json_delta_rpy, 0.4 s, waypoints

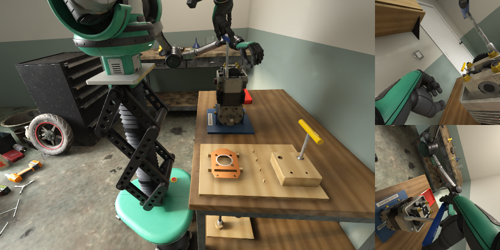R 393 24 1168, 43 9 -90, -27 96 -3, 96, tips 19 -10 121, 22 117 119, 4 113 126, -15 130 111, -33 115 94. L 534 166 1041, 32 -49 -81, -42 69 -59, 16, tips 15 -31 124, 21 -62 125, 4 -62 125, -12 -63 122, -28 -65 109. Base. Camera 313 -736 1242, -11 85 -51, 99 9 -6

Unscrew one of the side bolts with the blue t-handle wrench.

{"right": {"position": {"x": 4.5, "y": -2.0, "z": -1.0}, "rotation": {"roll": -0.2, "pitch": 0.2, "yaw": 25.6}, "grip": 0.99, "thumb": {"thumb_x": 3.1, "thumb_y": 7.8, "thumb_z": 1.6}, "index": {"index_x": -0.1, "index_y": 0.3, "index_z": 0.6}, "middle": {"middle_x": 1.1, "middle_y": -10.9, "middle_z": 2.3}, "ring": {"ring_x": 0.1, "ring_y": 0.0, "ring_z": 0.6}, "little": {"little_x": -0.8, "little_y": 0.3, "little_z": -0.4}}, "left": {"position": {"x": 0.2, "y": 0.2, "z": -0.3}, "grip": 0.17, "thumb": {"thumb_x": 0.1, "thumb_y": 0.2, "thumb_z": -0.4}, "index": {"index_x": 0.0, "index_y": -0.2, "index_z": 0.1}, "middle": {"middle_x": 0.0, "middle_y": -0.2, "middle_z": 0.1}, "ring": {"ring_x": 0.0, "ring_y": 0.1, "ring_z": 0.0}, "little": {"little_x": 0.1, "little_y": 0.2, "little_z": 0.0}}, "base": {"forward": 0.1, "left": 0.1, "turn_left": 0.0}}
